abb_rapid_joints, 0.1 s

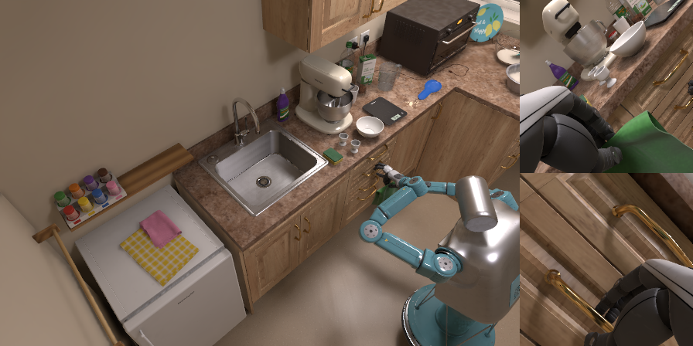R joints 62 31 -60 65 -65 -32 121, 795 -258 652, 79 0 -61, 61 0 79, 22, tips 15 27 124, 21 64 126, 4 65 125. L joints 117 24 -64 119 56 -100 71, 556 32 973, 25 -6 -97, -94 23 -26, 1, tips 16 -42 122, 21 -57 124, 5 -58 124. Torso joints 88. Base. Camera 22 1174 2399, 54 -38 -75, -64 -77 -6
T_ROB_R: MoveAbsJ [61.6,31.2,-59.5,65.0,-64.6,-31.6,121.1], vmax, fine, tool0;
T_ROB_R: g_MoveTo 22.5;
T_ROB_R: Set_thumb [15.1,27.3,124.2];
T_ROB_R: Set_index [20.9,64.5,125.7];
T_ROB_R: Set_middle [4.2,65.2,125.2];
T_ROB_L: MoveAbsJ [117.2,24.0,-64.5,119.4,56.4,-100.3,71.1], vmax, fine, tool0;
T_ROB_L: g_MoveTo 1.0;
T_ROB_L: Set_thumb [15.8,-41.8,122.4];
T_ROB_L: Set_index [20.8,-57.2,124.4];
T_ROB_L: Set_middle [4.7,-58.3,124.2];
Set_torso [88.2];
Set_base [0.0,0.0,0.0];

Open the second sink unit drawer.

T_ROB_R: g_MoveTo 14.1;
T_ROB_R: Set_thumb [15.1,31.3,124.2];
T_ROB_R: Set_index [20.9,58.6,125.8];
T_ROB_R: Set_middle [4.2,60.3,125.3];
T_ROB_L: g_MoveTo 0.0;
T_ROB_L: Set_thumb [17.4,-55.0,117.2];
T_ROB_L: Set_index [19.9,-47.9,121.1];
T_ROB_L: Set_middle [4.8,-54.9,122.8];
Set_base [0.0,-0.1,0.0];
